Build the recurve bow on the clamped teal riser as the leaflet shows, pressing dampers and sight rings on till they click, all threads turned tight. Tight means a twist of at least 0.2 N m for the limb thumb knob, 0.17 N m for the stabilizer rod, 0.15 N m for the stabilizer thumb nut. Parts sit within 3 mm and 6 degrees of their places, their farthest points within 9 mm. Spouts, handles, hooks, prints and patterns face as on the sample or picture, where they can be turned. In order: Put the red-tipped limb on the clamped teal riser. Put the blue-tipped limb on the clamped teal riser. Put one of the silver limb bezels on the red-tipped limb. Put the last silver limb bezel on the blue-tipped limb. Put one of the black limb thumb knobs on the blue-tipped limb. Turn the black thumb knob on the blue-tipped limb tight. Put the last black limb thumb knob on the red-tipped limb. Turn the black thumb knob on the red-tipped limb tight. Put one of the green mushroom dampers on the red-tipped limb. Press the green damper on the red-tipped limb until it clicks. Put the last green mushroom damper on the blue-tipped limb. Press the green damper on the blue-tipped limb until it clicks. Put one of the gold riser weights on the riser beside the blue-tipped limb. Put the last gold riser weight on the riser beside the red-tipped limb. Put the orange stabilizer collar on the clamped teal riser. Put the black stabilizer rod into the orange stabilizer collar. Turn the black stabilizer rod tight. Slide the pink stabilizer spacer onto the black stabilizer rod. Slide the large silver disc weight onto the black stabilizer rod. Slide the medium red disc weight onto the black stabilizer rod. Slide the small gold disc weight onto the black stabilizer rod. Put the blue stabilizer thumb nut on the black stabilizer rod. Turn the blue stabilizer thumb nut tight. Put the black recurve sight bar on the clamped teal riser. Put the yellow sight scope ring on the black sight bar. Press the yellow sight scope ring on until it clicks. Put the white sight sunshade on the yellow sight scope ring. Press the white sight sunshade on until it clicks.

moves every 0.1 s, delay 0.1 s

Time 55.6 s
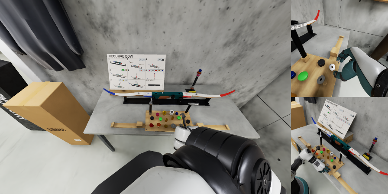C547 R584675333515586548599488490039t515520624i524574626m506574625r490540566l478539560e591610249 E466547

R501510508500505502500
R502514511500505503500
R502516511500504503500
R502513509500503501500
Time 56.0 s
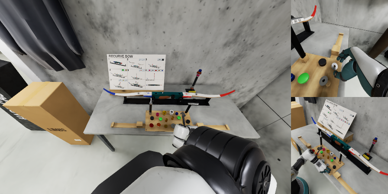C547 R585680336515587547598492484039t515520624i524574626m506574625r490540566l478539560e589613252 E466547

R501510506
R500507504
R499503502
hold
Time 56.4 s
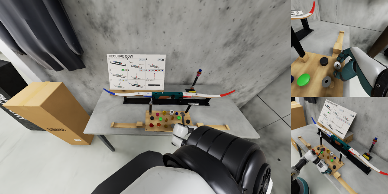C547 R586685338515587547598492482039t515520624i524574626m506574625r490540566l478539560e586616254 E466547

hold
Rt500506500i500494500m500494500
Rt500510500m500489500
Rt500504500i500494500m500495500
Rt500503500i500494500m500495500
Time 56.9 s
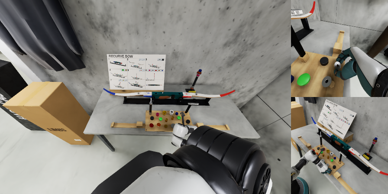C547 R586685338515587547598492482026t515527624i524568626m507567626r490540566l478539560e585616254 E466547

Ri500498499m500498499
Rt501506499i499498499m500496499r500500498l501500498
Rt501509498i499498499m499496498r500500497
Rt501508498r500500497l501500497
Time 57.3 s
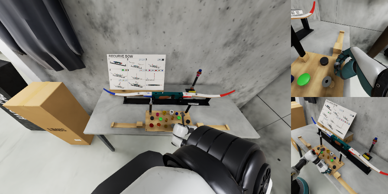C547 R586685338515587547598492483022t515528624i524565625m507565625r490540565l479539559e585616254 E466547

Ri500497500m500497499r500500497
R499496501r500500497l501500497
R499493500m500498500r500500497
R499490500t500504499i500497499m500497500r500500497l500500498
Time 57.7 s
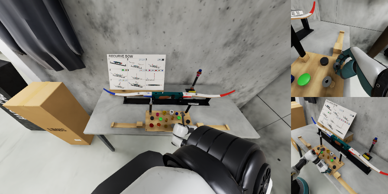C547 R586684339515587547598492483017t516532623i524564625m506563624r490540561l479539555e586616254 E466547

R499488500t500505499r500501497l500501498
R499488501
R499491500t501506499m500497499l500501499
R499494500r499501499l500501499
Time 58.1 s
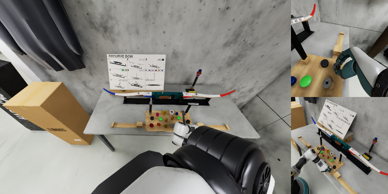C547 R586680338515587547598492483016t515531624i524563625m506562625r491541558l479540553e588614255 E466547

hold
Rr499501499l500501499
Rt500504499r500501500
Rt500503499i499498500m500498499l500500501
R499499501499500502500t500502499i499499500r500500502
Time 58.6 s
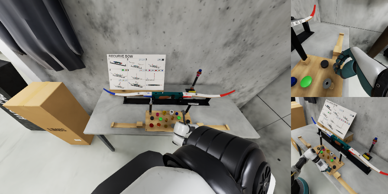C547 R586679338515587547598492482016t516531624i524563625m506561625r490542557l478541552e589613255 E466547

R501499502495499505500m500499500l501499502
R502500504492499509500t501503499i500499500r500499502
R503500505489499512500t501505499
R504501505487498514500t501506499i500498500m500498499
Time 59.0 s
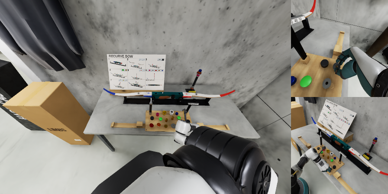C547 R587680339507591540599500484017t516531624i523563625m506562625r490541560l479540554e597604262 E466547

R504501505486498514500m500497499r500501499
R503501504487499513500t500505499i500497499l500500499
R501502503489499511500t500503499i500498499m500498499
R500503502492499508500t500502500m500499500l500500501
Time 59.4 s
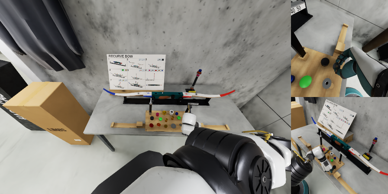C547 R588681340490596525598514485016t516531624i524563625m507561625r490542559l479540554e605588276 E466547

R500504501t500502500i500499500r500499501
R500503500t500501500i500500501r500500501l500500501
Ri500501500m500500499r500500499l500500499
Rt500498500i500502500m500502500r500500499
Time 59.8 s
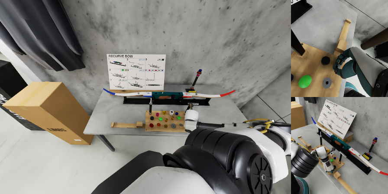C547 R588683340483597518597520484017t516531624i524563626m507561625r490542560l478540554e607583281 E466547

Rt500493500i500506500m500508500r500500501l501500500
Rt500490500i500509500m500511501r500499504l501499502
Rt499492500i500508500m500509500r500499505l500499504
Rm500505500r500499505l500499504
